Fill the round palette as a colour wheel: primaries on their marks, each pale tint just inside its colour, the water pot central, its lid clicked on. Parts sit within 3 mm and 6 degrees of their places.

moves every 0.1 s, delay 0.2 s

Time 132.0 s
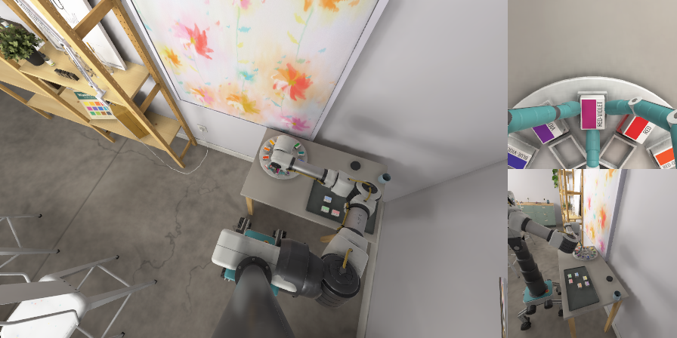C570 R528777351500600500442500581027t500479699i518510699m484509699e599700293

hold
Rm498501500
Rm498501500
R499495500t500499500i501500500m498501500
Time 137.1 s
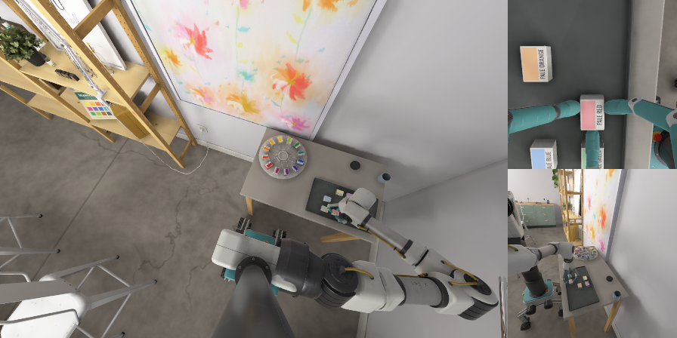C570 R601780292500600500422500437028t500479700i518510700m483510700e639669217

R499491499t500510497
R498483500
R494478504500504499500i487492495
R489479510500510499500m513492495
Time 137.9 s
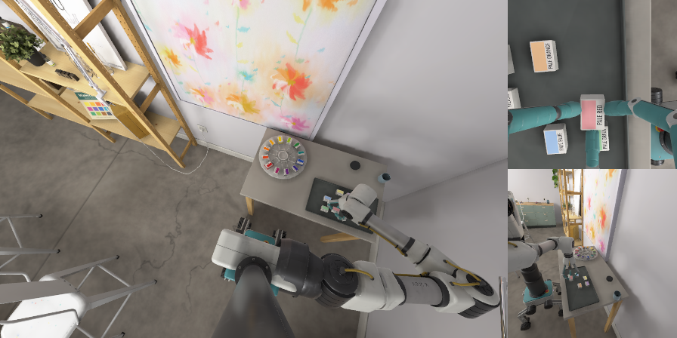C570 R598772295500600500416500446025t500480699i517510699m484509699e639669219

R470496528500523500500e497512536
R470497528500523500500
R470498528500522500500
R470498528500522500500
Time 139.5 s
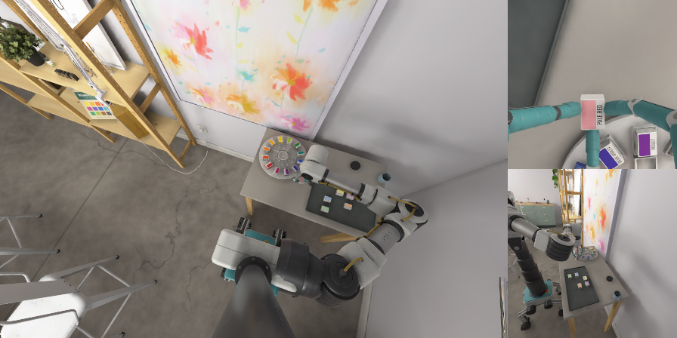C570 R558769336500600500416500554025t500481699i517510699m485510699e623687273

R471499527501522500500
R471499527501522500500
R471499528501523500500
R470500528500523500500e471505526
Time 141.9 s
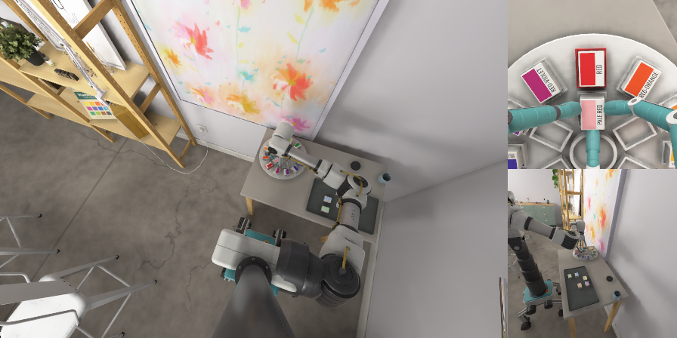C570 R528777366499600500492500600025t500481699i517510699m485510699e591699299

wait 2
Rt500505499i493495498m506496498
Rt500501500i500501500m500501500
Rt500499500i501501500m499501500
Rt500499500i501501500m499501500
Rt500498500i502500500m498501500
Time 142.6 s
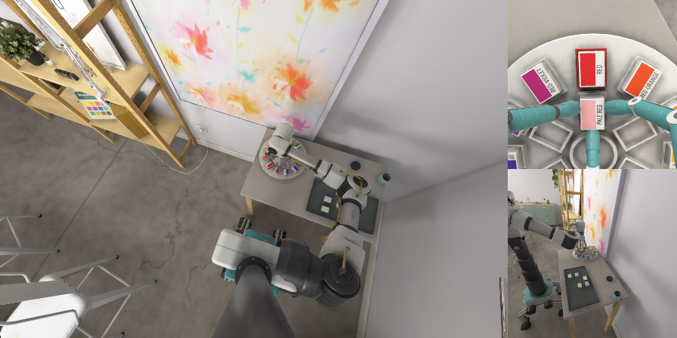C570 R528777366499600500492500600028t500479699i518511699m484510699e591699299

Rt500498500i502501500
hold
Rm497501500
R499494499
R499487499t500499500
R504483497
R512486492
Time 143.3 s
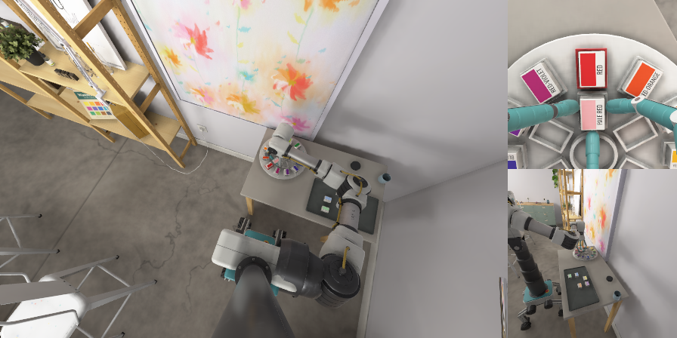C570 R528777366499600500492500600034t500476699i521512699m480512699e591699299

R525492485500499499500e525494486
R538495477e536493477
R549497472500498500500
R553498469
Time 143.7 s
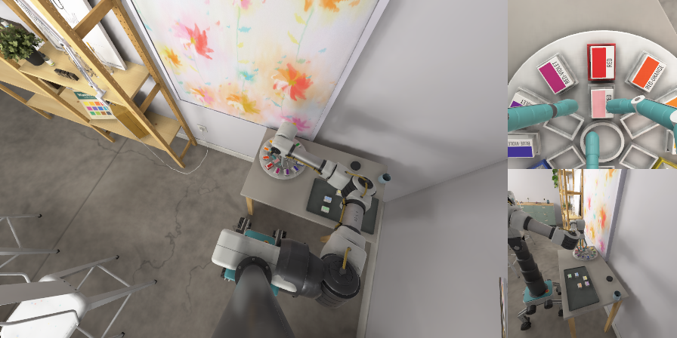C570 R533773364500600500492500600035t500476700i521512699m479512699e596697297

R554499468
R553499468499499500500
R554499468499498499500
R554499468e536485456
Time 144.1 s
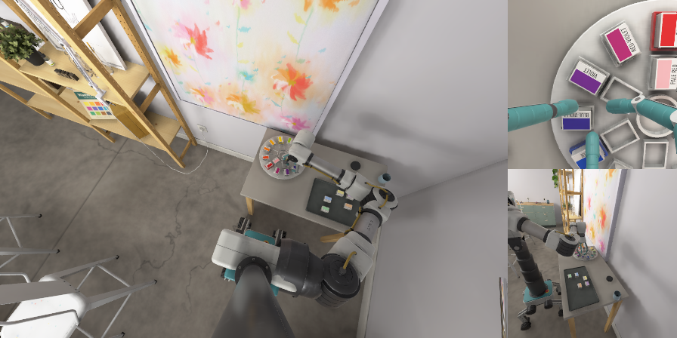C570 R551772353500600501490499600036t500476700i521512699m479512699e612695284

R554499468
R554498469500499500500
R553499469500498500500
R553499469
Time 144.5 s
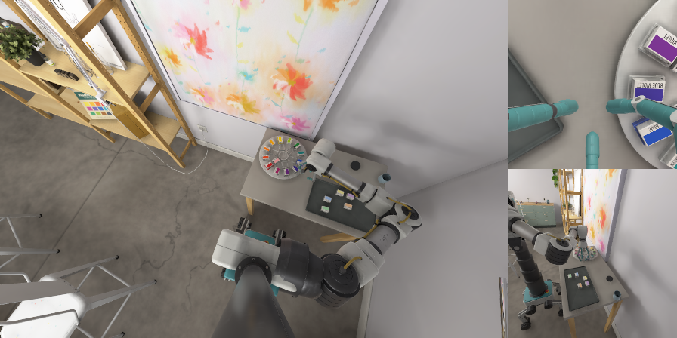C570 R571772342500600500488500599036t500476700i521512699m479512699e624691268

R553499469
R554500468499499500500
R551502469499498500500
R547503472
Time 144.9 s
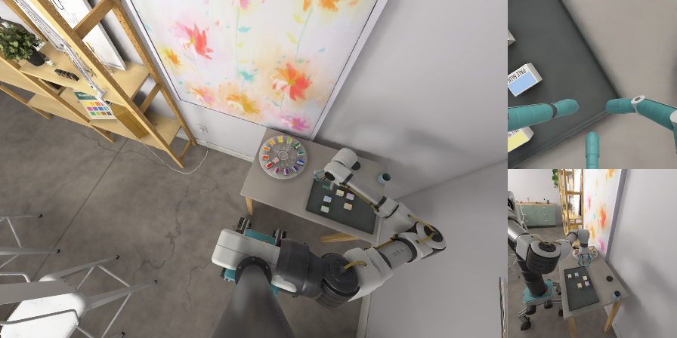C570 R590772331500600501487499599036t500476700i521512699m479512699e633685250

R537504478
R525505485500499499500
R513504492
R505501497
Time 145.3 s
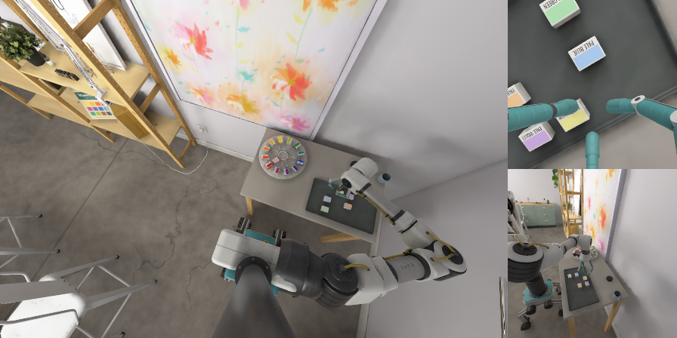C570 R608774321500600500485500599036t500476700i521512699m479512699e637680236

hold
hold
hold
hold
hold
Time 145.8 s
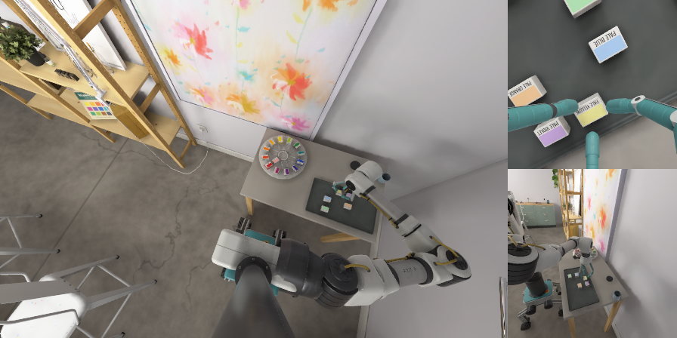C570 R612775319500600500484500599036t500476700i521512699m479512699e637679234

R498499500
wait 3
R498504499
R498509499e500500501
R498512499
R499510499
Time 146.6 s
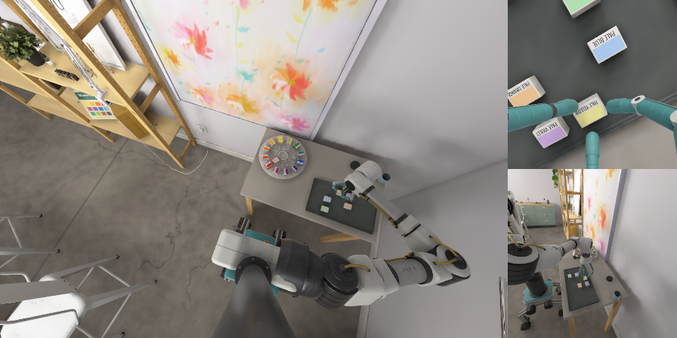C570 R611776319500600500484500599036t500476700i521512699m479512699e637679234

hold
R499502499
hold
Rt500503500i498499500m502499500
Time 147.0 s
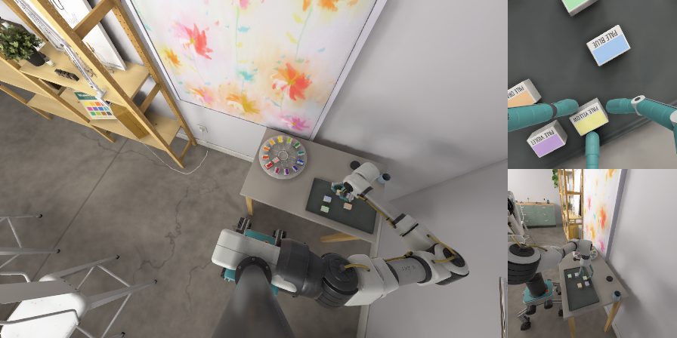C570 R611779319500600500484500599036t500476700i521512699m479512699e637680235

Rt500505500i496498500m504498500
Rt500505500i496498500m504498500
Rt500505500i496497500m504497500
Rt500503499i497498499m503497499
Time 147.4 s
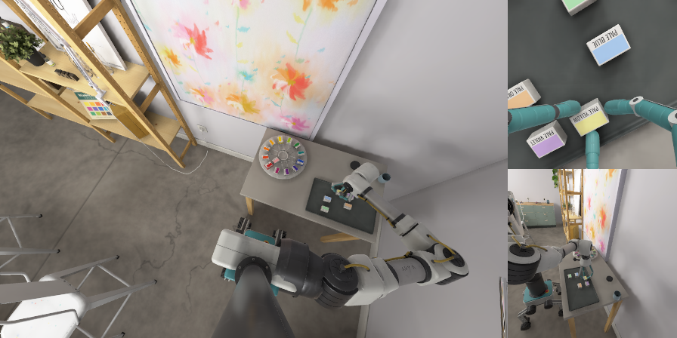C570 R611780319500600500484500599029t500479700i518511699m481511700e637680235

Rt500507498i492495497m509494497
Rt500511496i487493495m514491495
hold
R498497499t500508497i491495497m511492496
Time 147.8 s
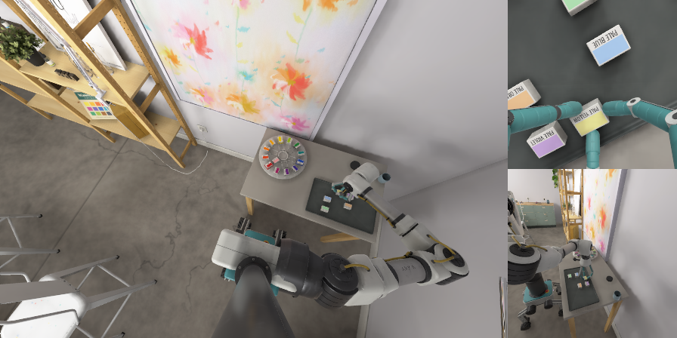C570 R611780319500600500484500599026t500481699i516509699m483511700e637680235

R498490499t500506499i493496498m509493497
R498482500
R494478504500495500500t500506498
R488478510500490500500
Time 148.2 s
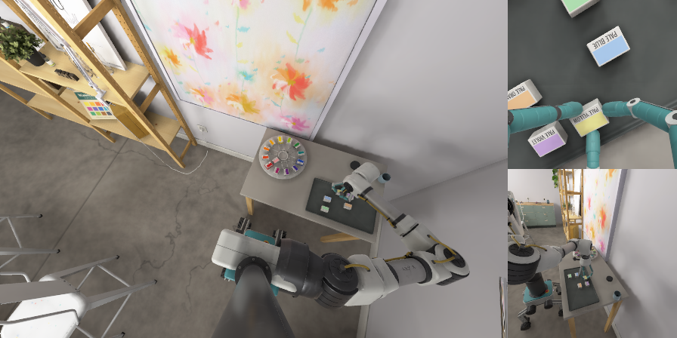C570 R611778318500600500484500599026t500481699i515509699m483511700e637680234

R480483517500484500500
R473487523500480500500
R470491526500478500500
R468494527500477500500
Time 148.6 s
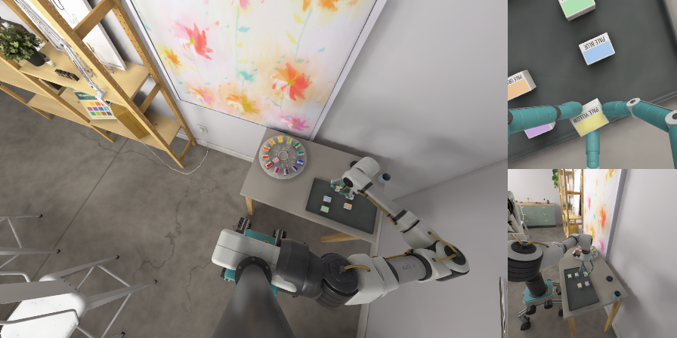C570 R607771323500600500471500596026t500481699i515509699m483511700e637679237

R468496528500477500500
R468497527500477500500
R468498527500477500500e488504534
R468498527500477500500
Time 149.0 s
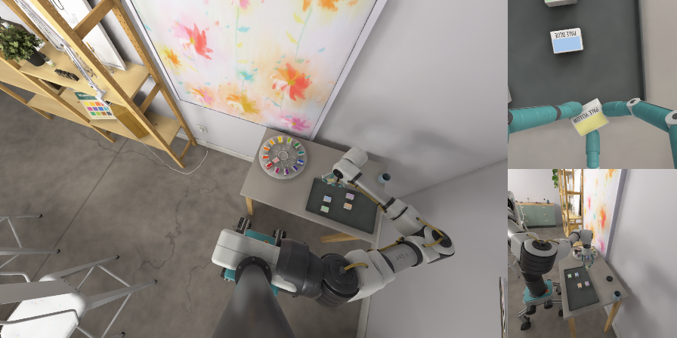C570 R596770333500600500444500583026t500481699i515509699m483511700e634682249

R468498528500477500500
R468499527501477500500m509492496
R468499527501477500500
R468498527501477500500
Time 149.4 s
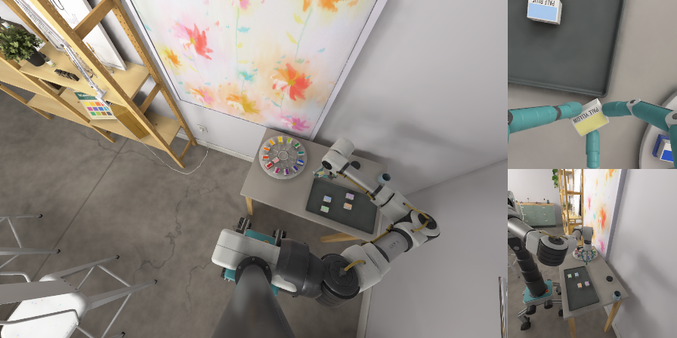C570 R585770343500600500423500563026t500481699i515509699m483511700e629684262

R468498527500477500500
R468498527500477500500
R468499527500477500500
R468499527501477500500
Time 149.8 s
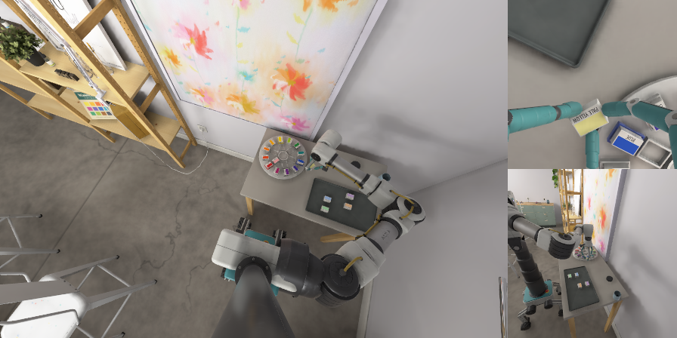C570 R573770353500600500408500538026t500480699i515509699m482510699e622686274

R468499527501477500500t500508498m510492496
R468499527501477500500e475496531
R468499527501477499500i492495497m511492496
R469498528501477499500
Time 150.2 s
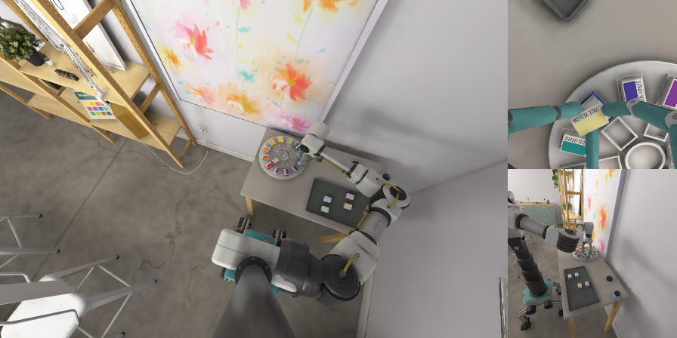C570 R562770363500600500400500510026t500481699i515509699m483510699e614687286

R468499527500477500500
R468499527500478500500t500509498
R468500527500478500500
R469501527501477500500
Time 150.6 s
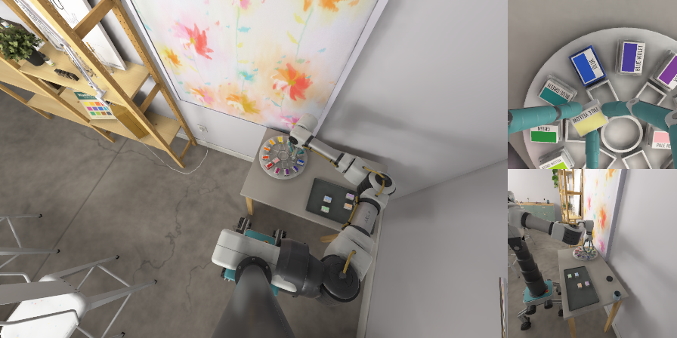C570 R551770374500600500402500480025t500481699i515509699m483510699e604685297

R471502525501477500500
R474503521501479500500
R481503515501483500500
R488503510501488500500
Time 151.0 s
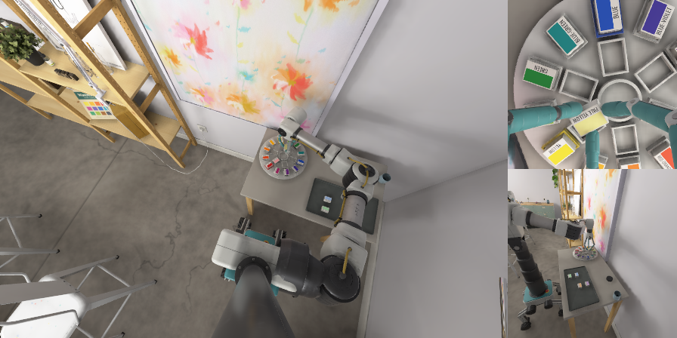C570 R541771383500600500412500453025t500481699i515509699m483510699e591684305

hold
R497500501
hold
hold
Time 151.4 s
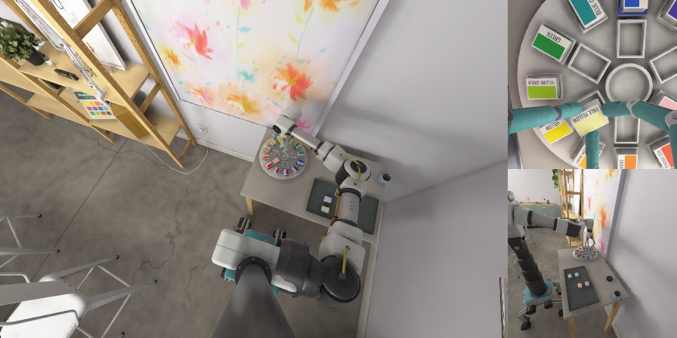C570 R537772387500600500419500442025t500481699i515509699m483510699e585684309

Rm512491496
hold
R500499498
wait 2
R499498499499500500500
hold
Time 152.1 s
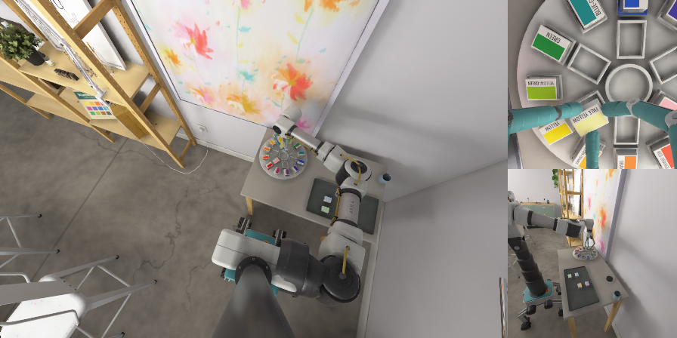C570 R537772386500600501419500442025t500481699i515509699m483510699e586685309

hold
R499503500
R499506501500499499500
R499507501
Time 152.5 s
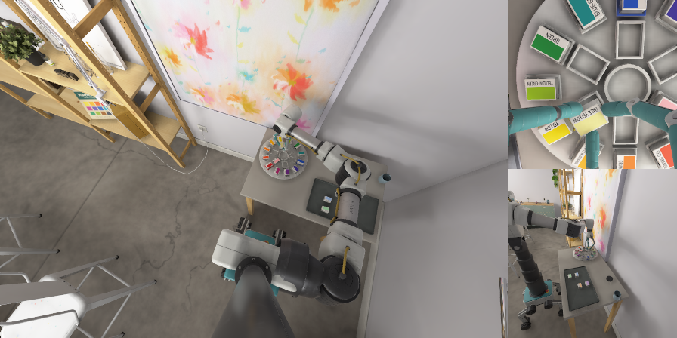C570 R537772386500600500419500442025t500481699i515509699m483510699e585684309

R499505500
R499505499
R499506499
R499506499i493496498m512491495
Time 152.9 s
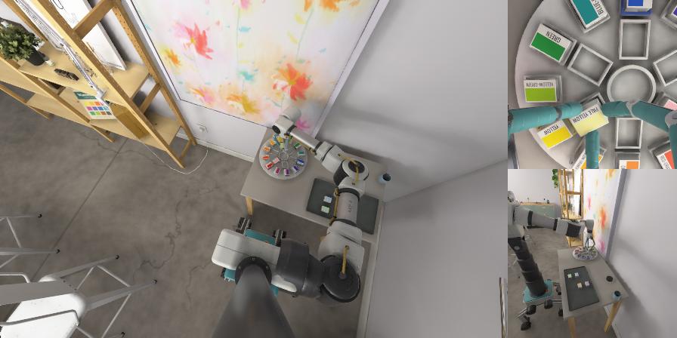C570 R538774387500600500419500441025t500481699i515509699m483510699e584685309

R498505499
R498503499
hold
hold
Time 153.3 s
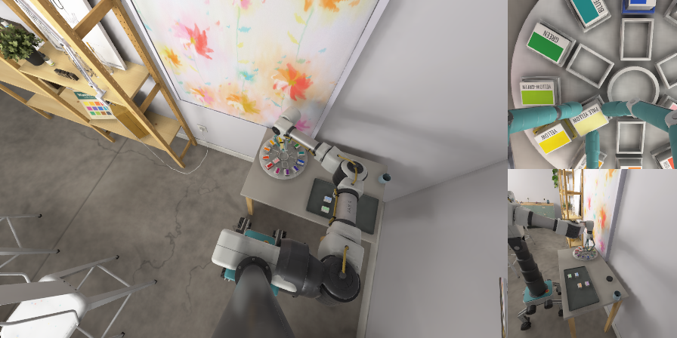C570 R538777387500600500419500441025t500481699i516509699m483510699e583687309

hold
Rt500507498i494497498m509492496
Rt500502499i498499499m503497499
Rt500499500i501500500m499500500
Rt500499500i501501500m499501500
Rt500498500i502501500m499501500
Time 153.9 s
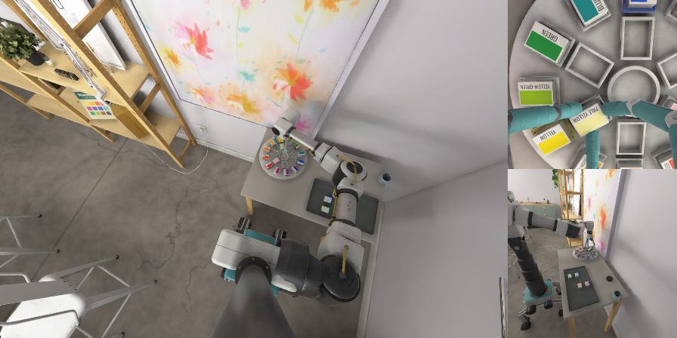C570 R537777387500600500419500441026t500480699i516509699m483510699e583687309

Rt500498500i502501500m498501500
Rt500498500i502501500
Ri502501500m499500500
R499498499t500499500i502501500
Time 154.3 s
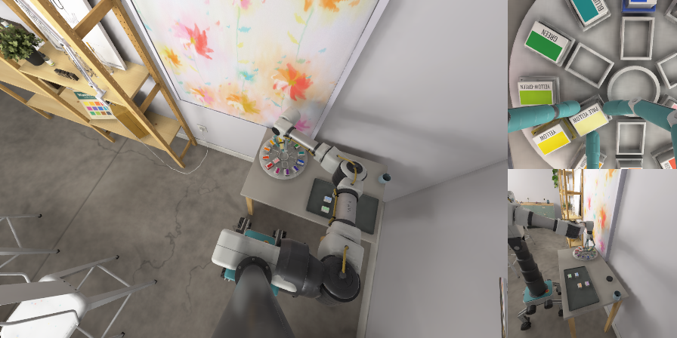C570 R537777387500600500419500441032t500477699i518510699m480512699e583687309

R499491499
R500484498m499500500
R505484492e515490495
R512490482
R523495469500499500500
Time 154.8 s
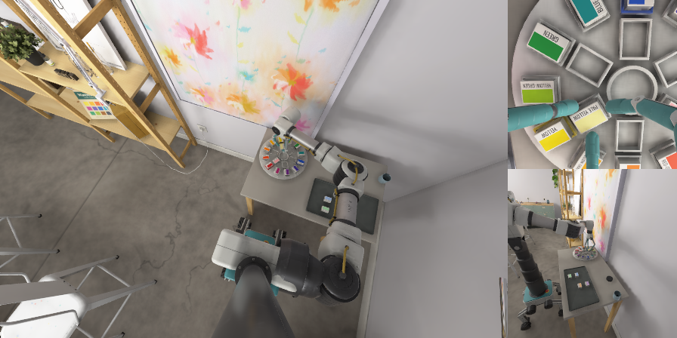C570 R537775387500600500419500441035t500476699i520512699m479512699e584686309

R530497458i501501500
R535498451
R536498449
R536499449499499500500
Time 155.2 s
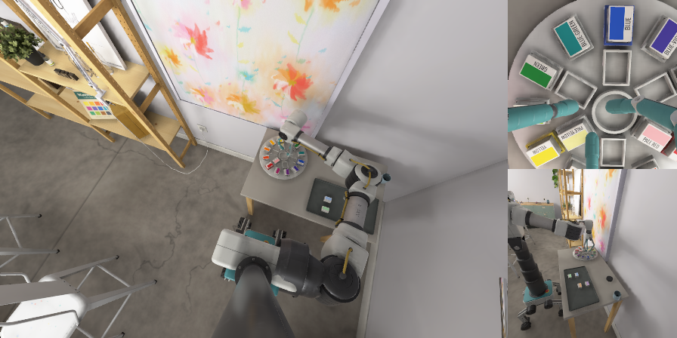C570 R545772377500600500420500440035t500476699i521512699m479512699e597684302

R536499448
R536499449499499500500e541493455
R536499449500499500500
R536499449
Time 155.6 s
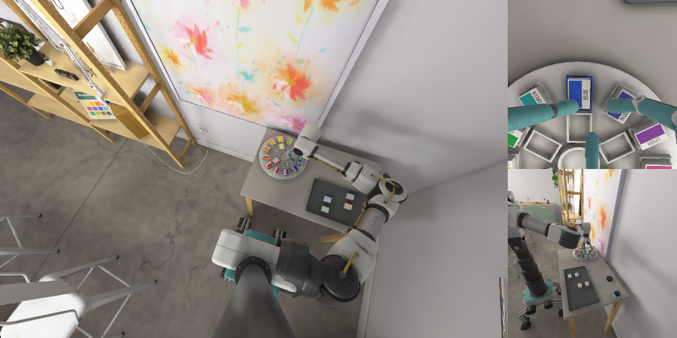C570 R558772359500600500420500440036t500476699i521512699m479512699e614684287

R536499449499499500500
R536499449499499500500
R536499449
R536500449499499500500
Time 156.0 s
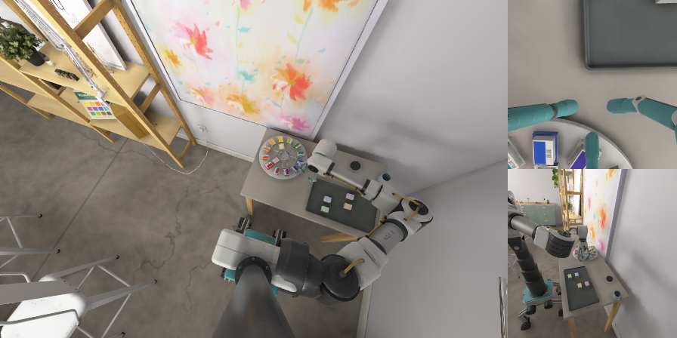C570 R571772341500600501421501439036t500476699i521512699m479512699e627682269

R535501450
R532503454499499500500
R528503460500499500500
R520504470
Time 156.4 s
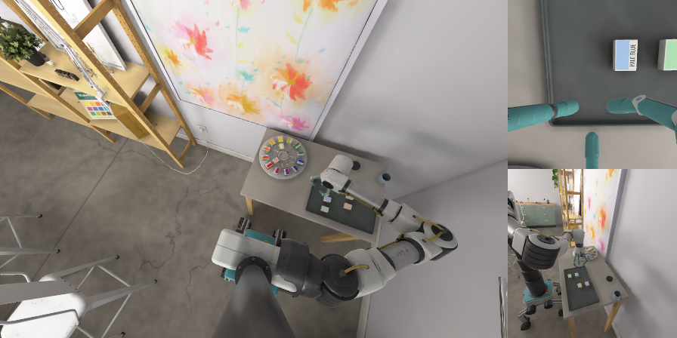C570 R584773322500600500422500438036t500476699i521512699m479512699e635678249

R513504481
R505503491
hold
hold
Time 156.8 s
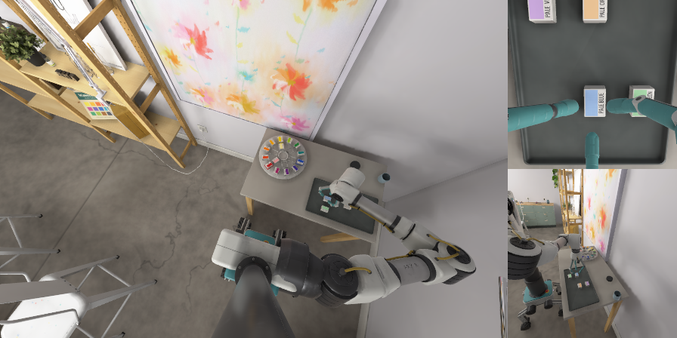C570 R593774311499600500422500437036t500476699i521512699m479512699e638675236

hold
R499504500
R500509500500499499500
R499512500
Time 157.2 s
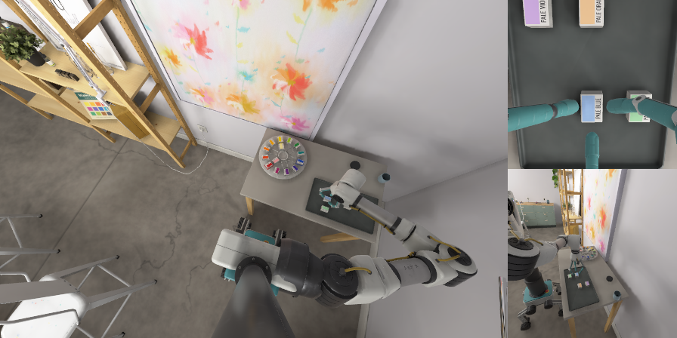C570 R593775310500600500422500437036t500476699i521512699m479512699e638675235

R499511500
R498506500500500500500
hold
R499500499
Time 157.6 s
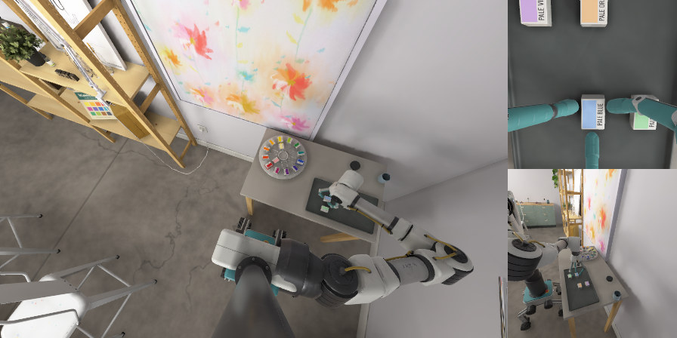C570 R594779310500600500423500436036t500476699i521512699m479512699e638677236

Rt500502500i499499500m502499500
Rt500504500i497498500m504498500
Rt500504500
Rt500504500i497498500m504498500
Rt500499500i501500500m500501500
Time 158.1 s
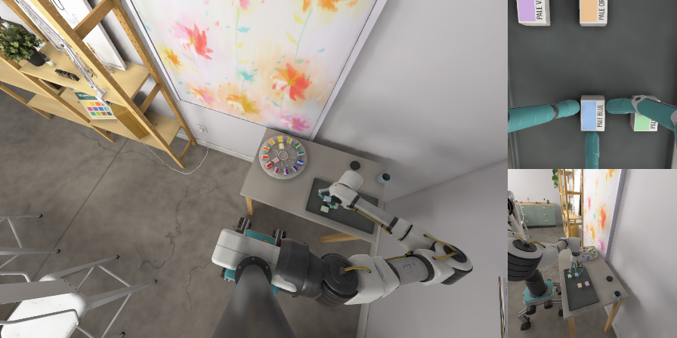C570 R594780310500600500423500437032t500478699i520512699m481511699e638677236

Rt500503499i495497499m505497499
Rt500508498i490494497m510494497
Rt500508498
R499497499t500508498i490494497m510495497
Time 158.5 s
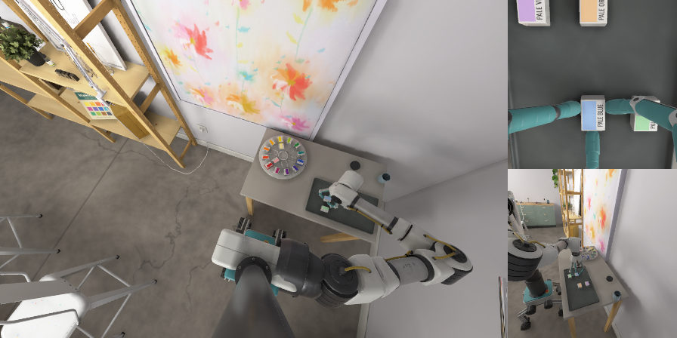C570 R594780310500600500423500437028t500480699i519511699m483510699e638677236

R499490499
R498482501t500508498i490494497m510494497
R492477508i489493497e502491505
R485477517500501500500i489493496m510494496
R475481530t500508497
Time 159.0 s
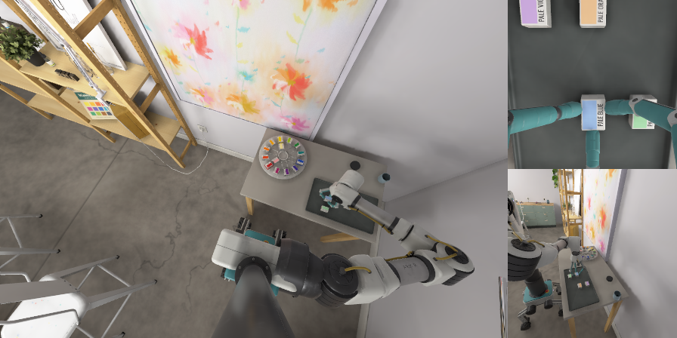C570 R594777310500600500423500437026t500481699i518510699m484510699e638676235

R468486541500501500500t500509497
R463491548500501500500i488493496
R461495550500502500500m511493496
R461497550i488492496
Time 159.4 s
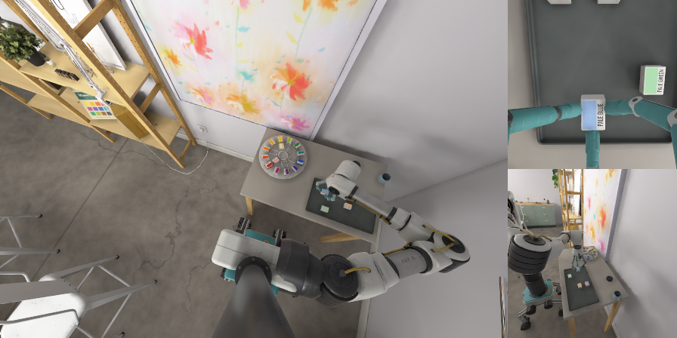C570 R586770320500600500422500437026t500481699i518510699m484509699e636676246

R461498550e474507554
R461498550501501500500i487492496m512493496
R461499549501502500500t500510498
R461500549t500510497i487491495
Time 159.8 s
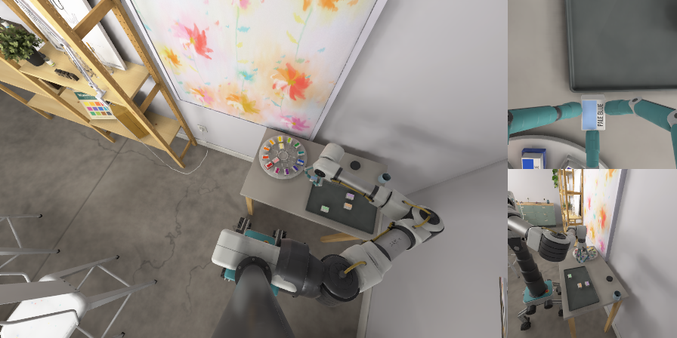C570 R573769338500600499421499439026t500481699i518510699m484509699e628680267

R462500549
R464501545501501500500
R468503539
R477504528501501500500
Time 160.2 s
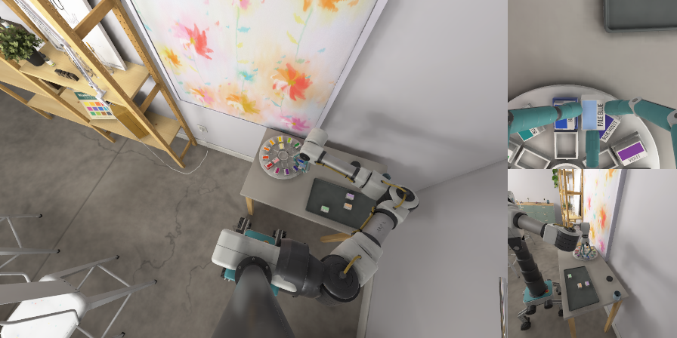C570 R559770356500600500420500440026t500481699i518510699m484509699e616683285

R485504518
R493502508
hold
hold
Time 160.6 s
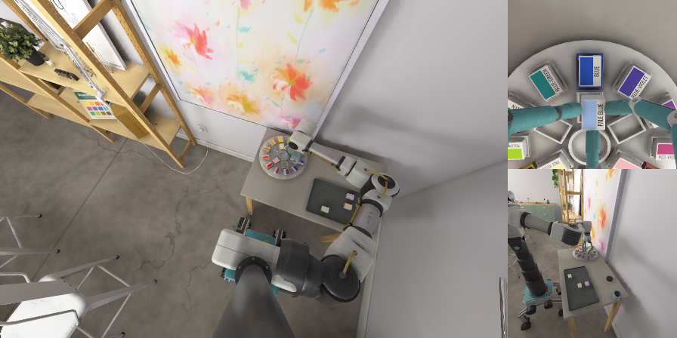C570 R551771368500600500419500441026t500481699i518510699m484509699e606684295

hold
R500505499500501499500
R500510499500502499500
R500512499
